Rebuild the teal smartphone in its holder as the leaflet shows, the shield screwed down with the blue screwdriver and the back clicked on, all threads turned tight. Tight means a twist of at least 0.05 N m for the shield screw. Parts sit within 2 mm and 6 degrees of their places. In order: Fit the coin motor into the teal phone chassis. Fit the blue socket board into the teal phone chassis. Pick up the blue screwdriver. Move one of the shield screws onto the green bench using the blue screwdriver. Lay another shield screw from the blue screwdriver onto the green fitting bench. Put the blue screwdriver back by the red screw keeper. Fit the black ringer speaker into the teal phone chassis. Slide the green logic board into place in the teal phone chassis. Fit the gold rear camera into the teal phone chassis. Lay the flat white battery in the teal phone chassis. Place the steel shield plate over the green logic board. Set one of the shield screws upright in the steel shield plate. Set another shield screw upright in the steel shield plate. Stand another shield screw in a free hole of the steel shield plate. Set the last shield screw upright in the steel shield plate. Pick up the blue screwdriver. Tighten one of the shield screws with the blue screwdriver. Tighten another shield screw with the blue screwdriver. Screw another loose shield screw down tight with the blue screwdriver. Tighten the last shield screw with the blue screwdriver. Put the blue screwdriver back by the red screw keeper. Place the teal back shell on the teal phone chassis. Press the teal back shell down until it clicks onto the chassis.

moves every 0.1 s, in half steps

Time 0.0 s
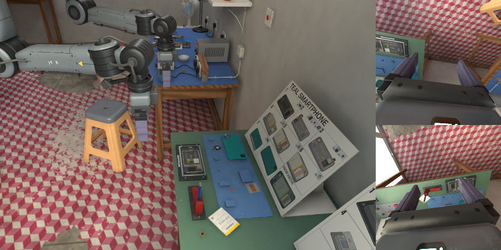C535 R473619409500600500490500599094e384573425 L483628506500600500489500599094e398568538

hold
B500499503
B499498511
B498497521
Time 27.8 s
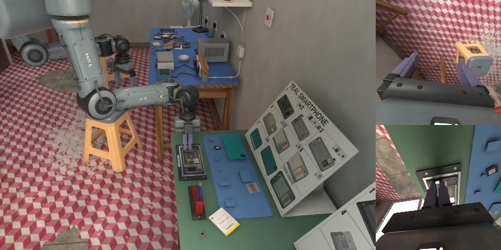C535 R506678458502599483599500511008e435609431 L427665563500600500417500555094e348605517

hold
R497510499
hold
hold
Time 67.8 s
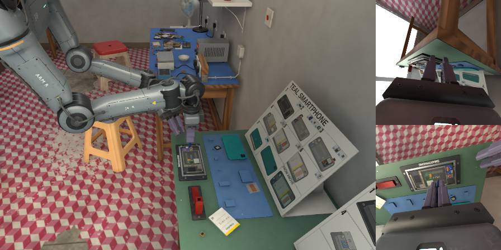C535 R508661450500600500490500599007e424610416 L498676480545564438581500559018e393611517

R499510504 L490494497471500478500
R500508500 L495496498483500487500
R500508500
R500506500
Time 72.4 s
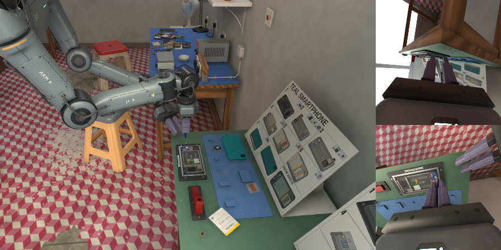C535 R503660464500600500490500599007e424610419 L497675479551550430581500559018e393611518

R486500541
R486500539
R487500536
R491502529
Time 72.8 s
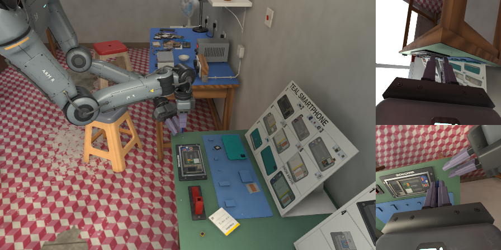C535 R500660473500600500490500599007e424609422 L497675479551550430581500559018e393611518

R491502522
R491502518
R491502516
R495502510
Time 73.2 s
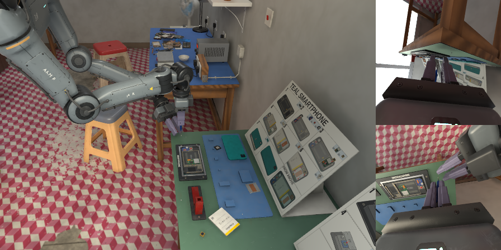C535 R498661477500600500490500599007e424608424 L497675479551550430581500559018e393611518

hold
hold
hold
L503502497500500500497
L506506494500500500496
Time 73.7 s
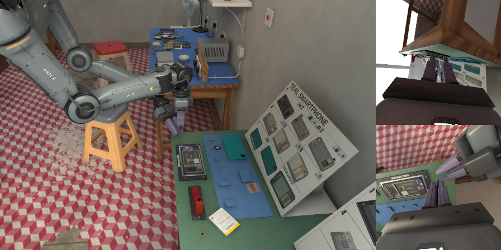C535 R498661477500600500490500599007e424608424 L497676479551550430581500559018e393611518

L508506491
L508506491
L508506491
L508504491
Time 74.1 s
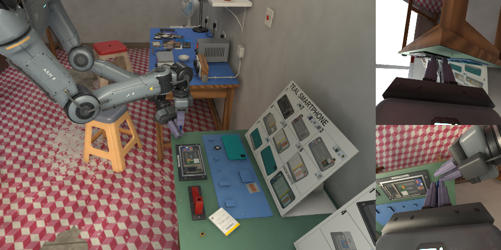C535 R498661477500600500490500599007e424608424 L499677477551550430581500559014e396610518

hold
hold
L500500500500500500497
L500502500500500500496
L500500500
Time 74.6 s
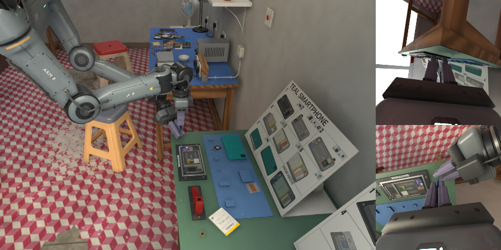C535 R499661477500600500490500599007e424608424 L499677476551550430581500559014e397610518

hold
L500500500500500500497
L500500500
L500500500500500500497
